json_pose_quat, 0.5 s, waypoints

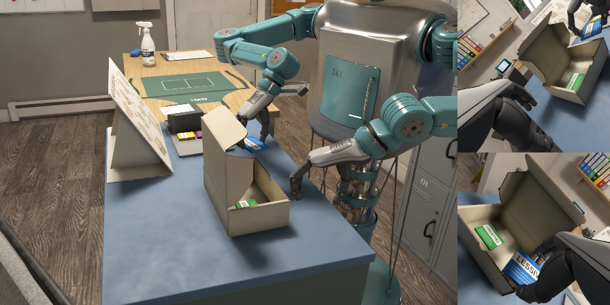R 461 -27 982, 0 0 -100, 100 -6 -1, 50, tips 15 14 124, 22 78 125, 4 79 125. L 530 287 1003, 10 -9 -99, -75 65 -13, 61, tips 15 -9 124, 21 -85 125, 4 -85 125. Base. Camera 1042 739 1430, -49 -75 -45, -83 55 0
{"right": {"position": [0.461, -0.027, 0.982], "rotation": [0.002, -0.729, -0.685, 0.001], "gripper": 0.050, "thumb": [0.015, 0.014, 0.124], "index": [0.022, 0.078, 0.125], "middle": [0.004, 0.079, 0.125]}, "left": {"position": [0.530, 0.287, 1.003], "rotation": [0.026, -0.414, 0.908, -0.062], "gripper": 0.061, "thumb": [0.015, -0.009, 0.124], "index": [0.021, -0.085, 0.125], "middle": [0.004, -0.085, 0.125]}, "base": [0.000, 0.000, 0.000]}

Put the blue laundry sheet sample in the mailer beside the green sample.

{"right": {"position": [0.515, 0.013, 0.948], "rotation": [0.000, -0.801, -0.598, -0.002], "gripper": 0.035, "thumb": [0.016, 0.033, 0.121], "index": [0.021, 0.066, 0.123], "middle": [0.004, 0.071, 0.124]}, "left": {"position": [0.529, 0.287, 1.002], "rotation": [0.026, -0.414, 0.908, -0.063], "gripper": 0.062, "thumb": [0.015, -0.008, 0.124]}, "base": [0.000, -0.001, 0.001]}
